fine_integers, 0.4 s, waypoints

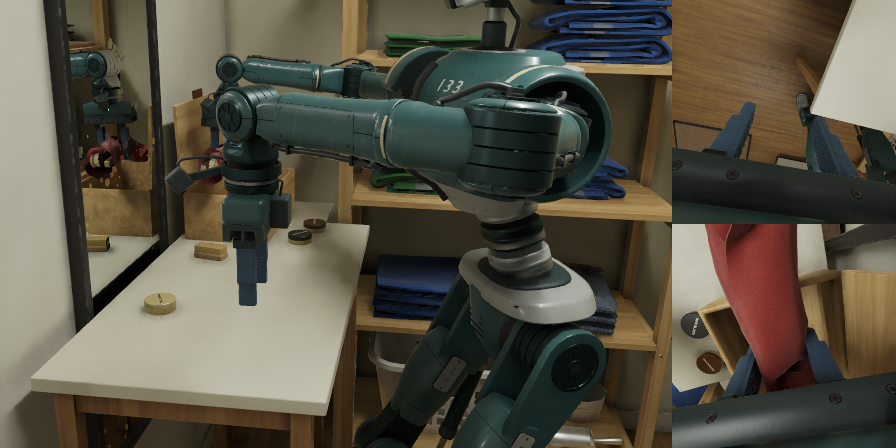R 412 -578 195, 6 -2 -100, 92 -39 7, 42. L 442 257 216, 0 -1 -100, -30 -95 1, 60. Base. Camera 527 1045 542, -22 -93 -30, -97 22 2
41248,-57788,19489,25739,17056,603,4203,44212,25726,21633,30962,-4760,-40,5957,0,0,0

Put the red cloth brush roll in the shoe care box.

39388,-64505,19244,25718,17157,474,3307,44084,25777,21692,30961,-4759,-14,5957,0,1,-2
